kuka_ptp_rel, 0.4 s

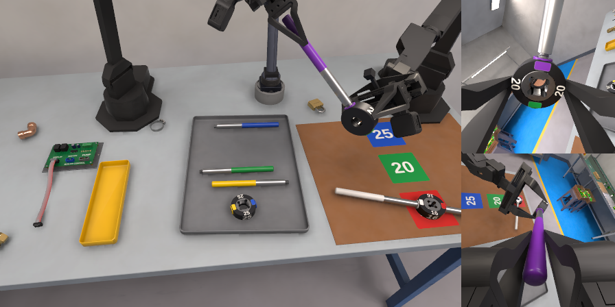R joints 62 10 60 -11 62 156, 342 -8 383, 49 57 -66, 86 -20 47, 16. L joints 46 0 121 9 -32 126, 432 104 274, 75 -66 1, -46 -52 -72, 59. Camera 839 -132 647, -67 -1 -75, 2 100 -2

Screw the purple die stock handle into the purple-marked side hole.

R: PTP_REL {A1 0.00, A2 0.00, A3 0.02, A4 -0.32, A5 0.03, A6 2.48}
R: GRIP(48.0)
L: PTP_REL {A1 -0.08, A2 0.00, A3 0.00, A4 0.00, A5 0.00, A6 -0.55}
L: GRIP(49.4)
